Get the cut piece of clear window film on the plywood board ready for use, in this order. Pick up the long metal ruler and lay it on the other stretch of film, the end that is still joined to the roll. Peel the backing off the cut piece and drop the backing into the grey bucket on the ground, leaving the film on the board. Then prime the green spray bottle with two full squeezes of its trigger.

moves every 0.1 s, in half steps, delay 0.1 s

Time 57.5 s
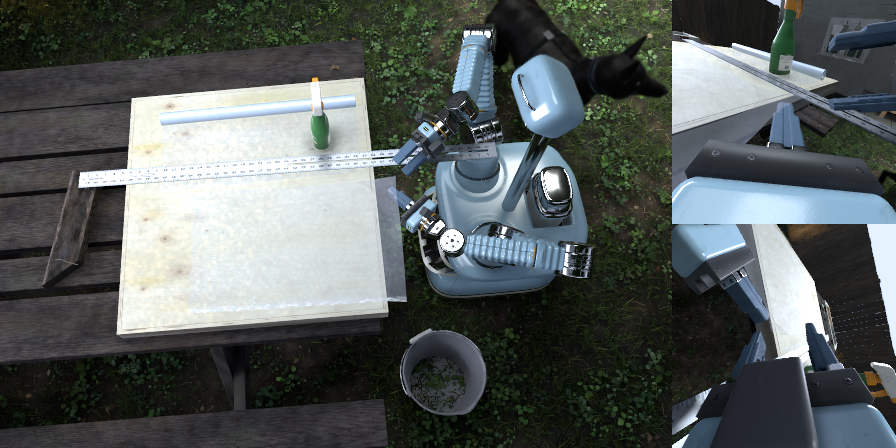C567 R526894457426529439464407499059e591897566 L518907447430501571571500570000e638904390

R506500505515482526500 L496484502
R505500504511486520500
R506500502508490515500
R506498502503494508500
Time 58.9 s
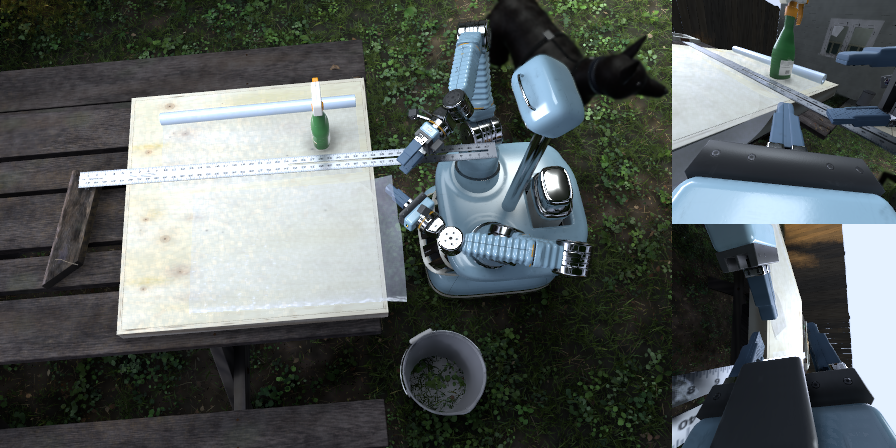C567 R526895457431521431485402485063e588901572 L517904447430501571571500570000e637903391

R471498470
R472498471
R477498478 L505504497
R485498487 L511512491
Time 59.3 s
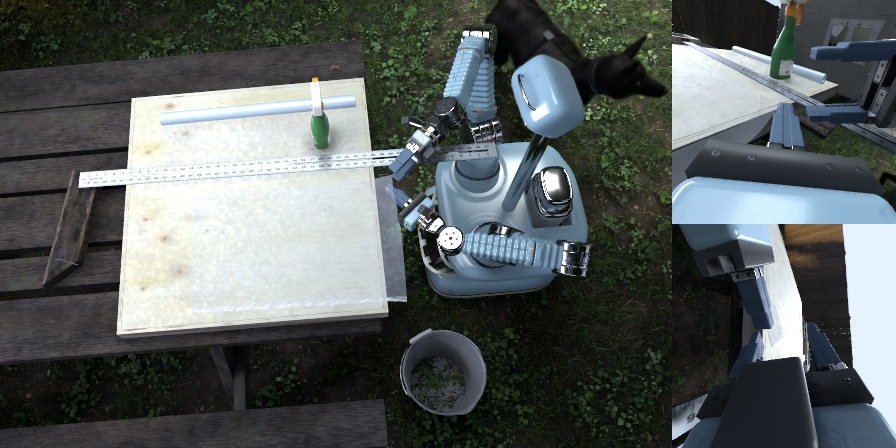C567 R520895450431522431485402485063e591896563 L517905447430501571571500570000e637903390

R494496495 L518524482
R500496497 L528532474
L544526464
L555510458500502500510
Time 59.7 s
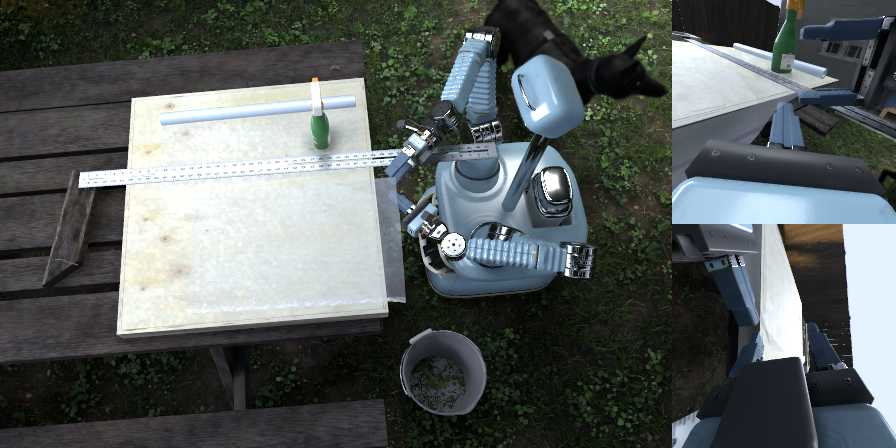C567 R518895449431521431485402485063e592895561 L521910442430501571571500570000e643906390

R498498499 L554490459498502493508
R492500493 L544476467492502485517
R488502487 L528458482484504473500
R483502483 L512444495480504462525
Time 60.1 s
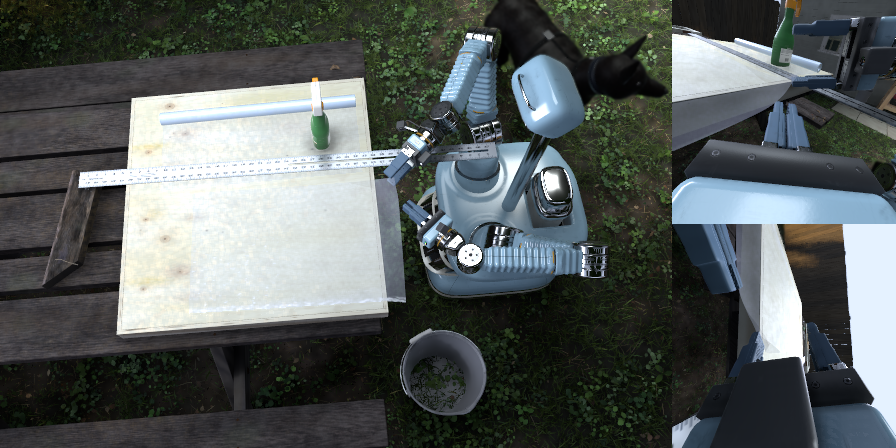C567 R517895448431521431485402485063e593894558 L531908434431508572572498570006e651907396

R485502487 L499440504478504458500
R489500491 L494444510480504459530
R494498495 L479458524482504463500
R498498499 L466472537483504467516
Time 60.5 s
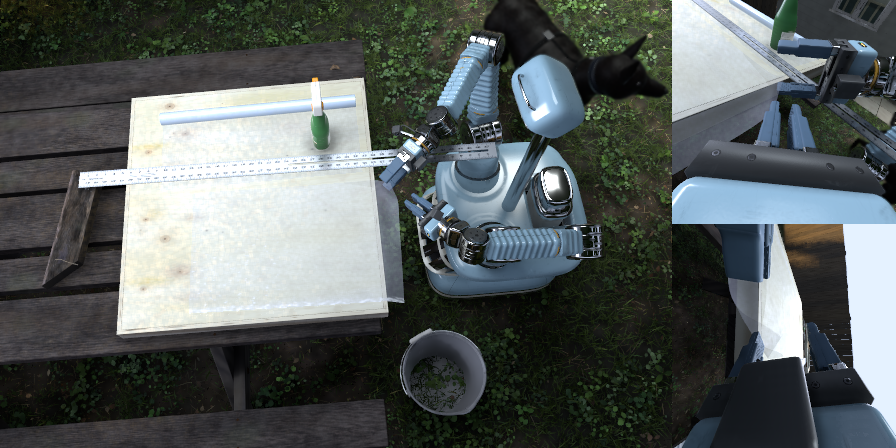C567 R514896445431521431485402485063e594893555 L531898435438534571572489569023e644900403

L462480541487504473500
L467482535490502478500
L479488524492502485500
L487492515495502490500
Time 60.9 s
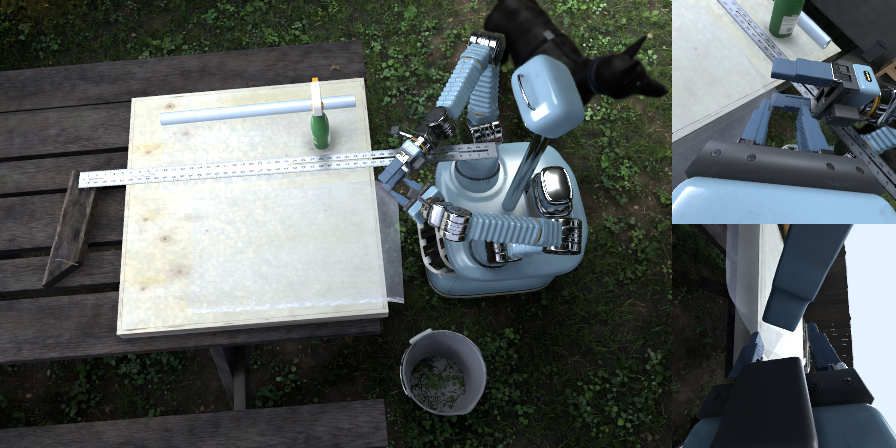C567 R514896445431521431485402485063e594893554 L524894442449554567570480569039e625894403

L495494509
hold
hold
hold
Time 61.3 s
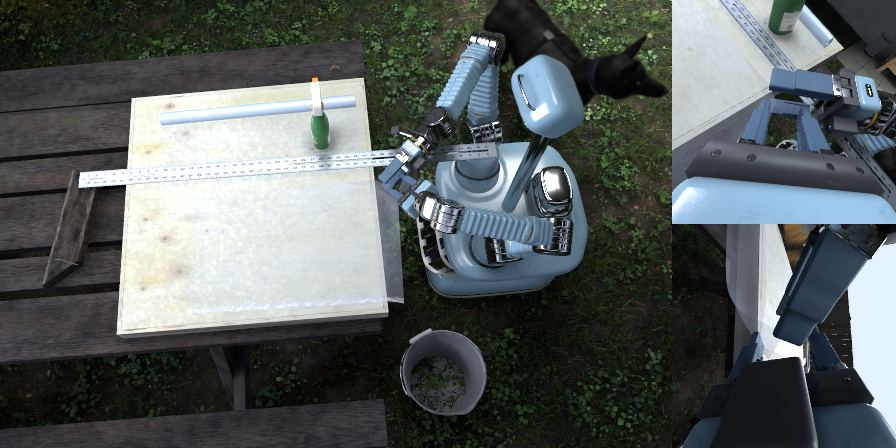C567 R514896445431521431485402485063e594893554 L522893444452557567570479568039e623894403

R506504502
R510510503
R512514505 L506504502
R510512506 L510510506
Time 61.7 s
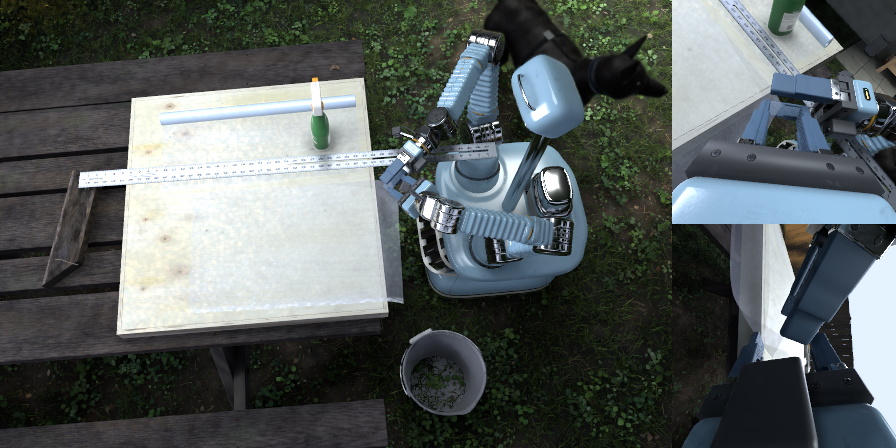C567 R515898445431521431485402485063e593893555 L522893444452557567570479568039e623894403

R509508505 L512514508
L510512506
L507508504
hold
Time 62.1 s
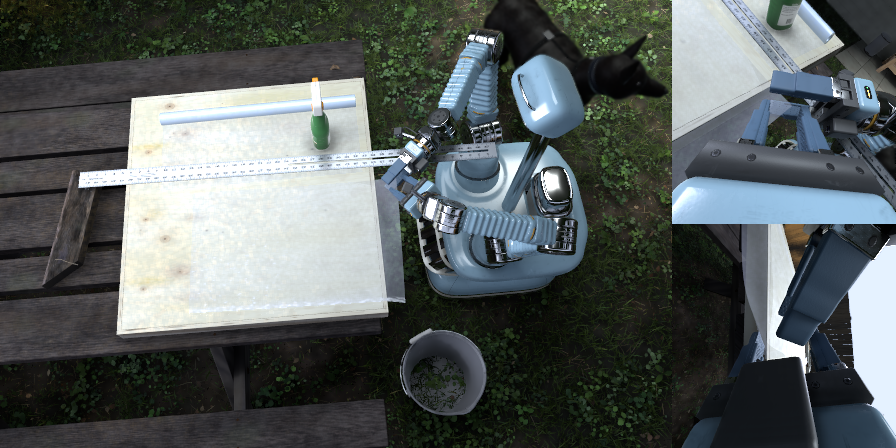C567 R516900446431521431485402485063e593894557 L524897445451556567570479568039e626894404

hold
hold
L495500506
L485506514500500500493
L476512524
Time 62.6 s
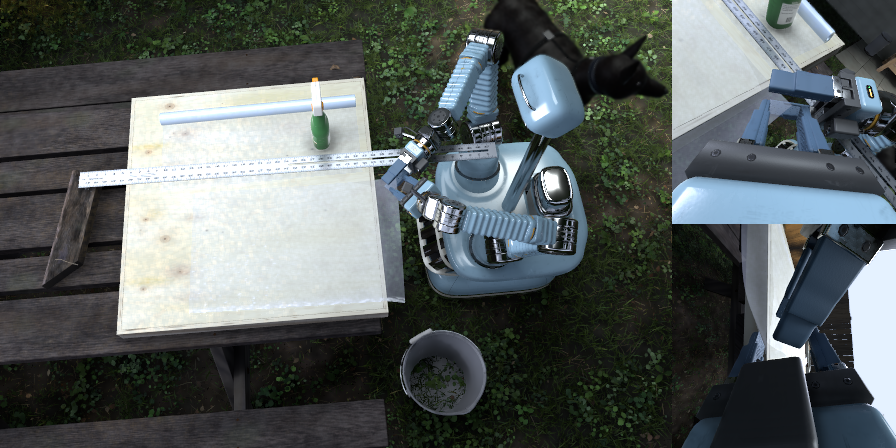C567 R516900446431521431485402485063e593893557 L523898446452557567570479568035e625894403

R502496501 L472518529
R500494500 L479526524
R500492500 L491528516
R501492498 L501524508
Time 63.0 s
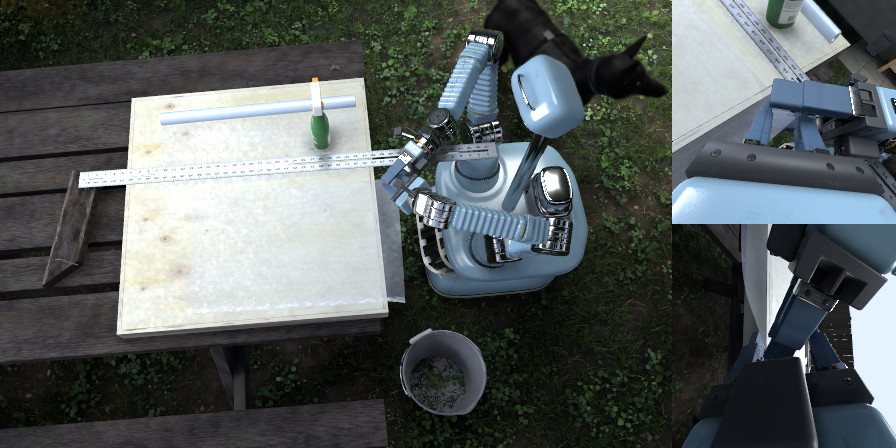C567 R516899446431521431485402485064e593893557 L519903451452557567570479568032e623894403

R503490500 L503518505
L505516504
hold
hold
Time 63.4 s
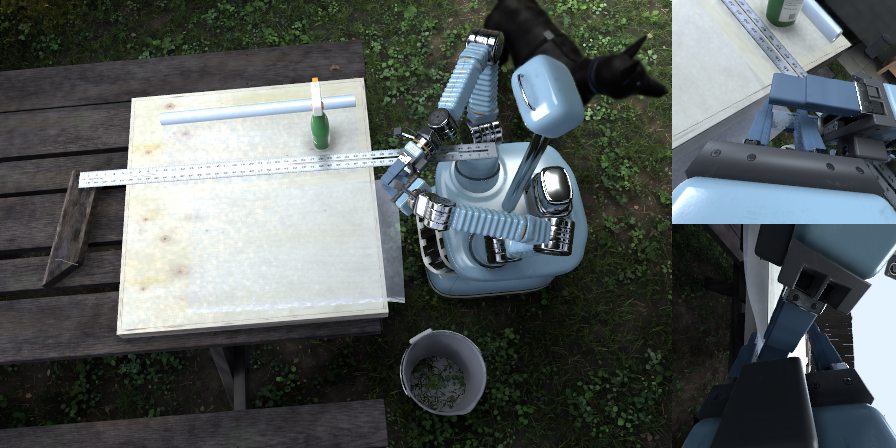C567 R516900446430522432485402484066e593893557 L519904451451555567570479568032e624894403

hold
L500514503496502499496
L499514502496502499492
L497514497
L497514497495500496497
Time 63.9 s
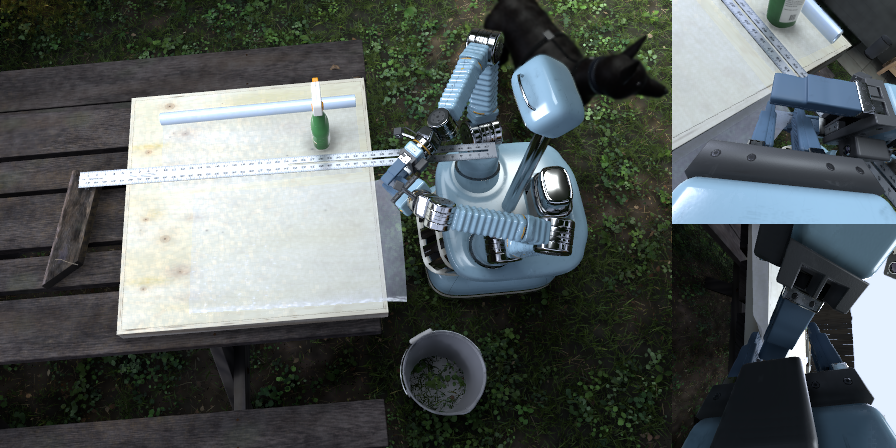C567 R516900446430522432484403484066e593893557 L518904451450555567570479568025e624894403

R503484500 L495514496
L495516496497500497495
L495516496
L497516497
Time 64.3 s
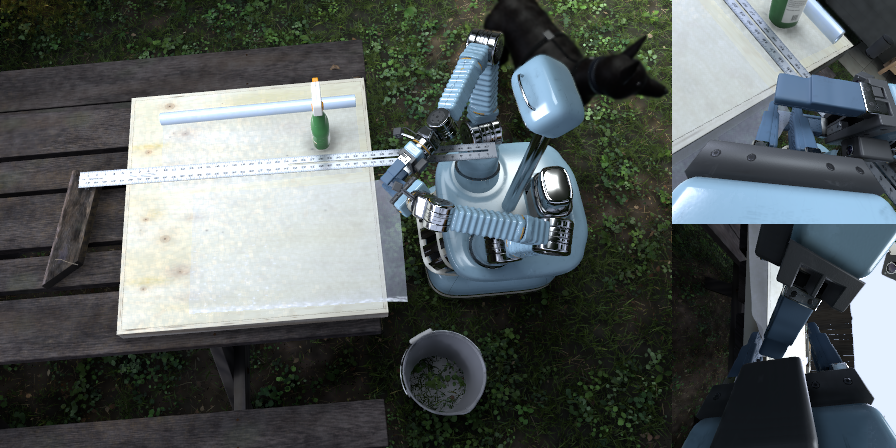C567 R515900446431522432485402484066e593893556 L518904450450555567570479568018e623894403

hold
L496516499495500496500
hold
hold
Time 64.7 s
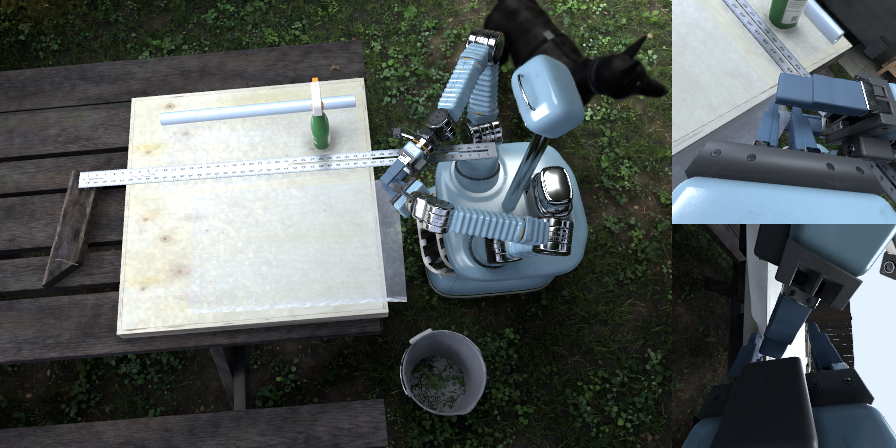C567 R515900445430522432485402484066e593893556 L517904450451555568570479568018e623894403

L498516499
L498512499
L500506500
hold
hold
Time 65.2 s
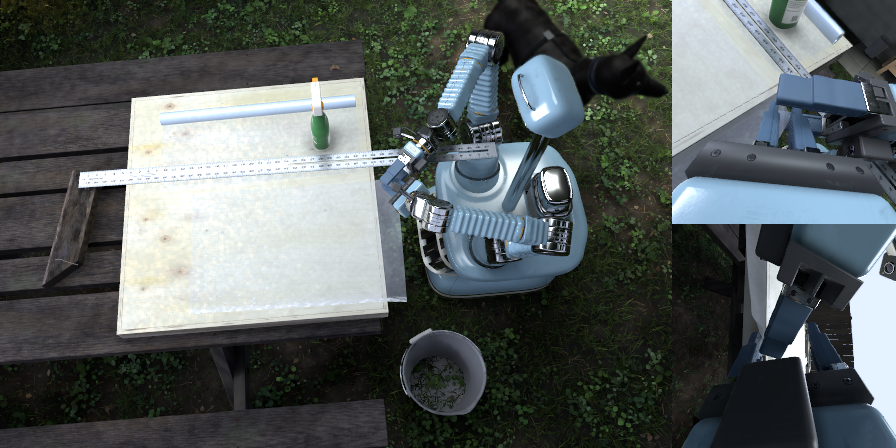C567 R515900445430522431485402485065e593893556 L517903450451555567570479568018e622894403

R502496501500500500500 L502496501500500500500
hold
R502498501
hold
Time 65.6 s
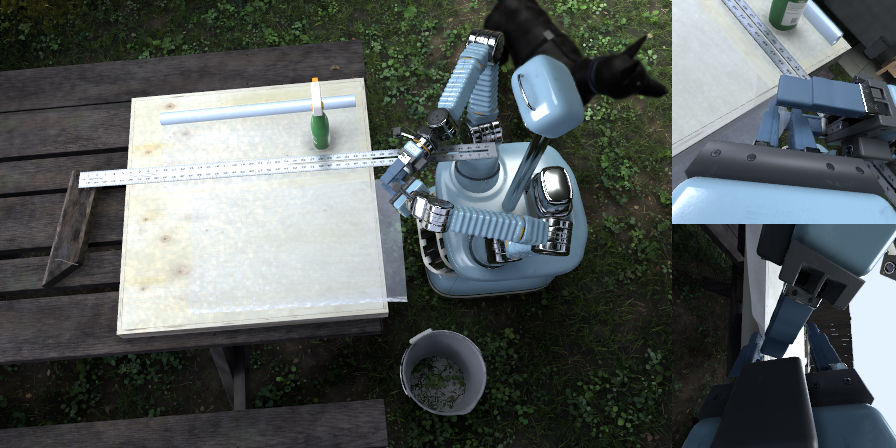C567 R515899446430522431485402484064e593893556 L517903450451555568570479568018e622894403

hold
hold
L500502497500500500495
L498502496
hold
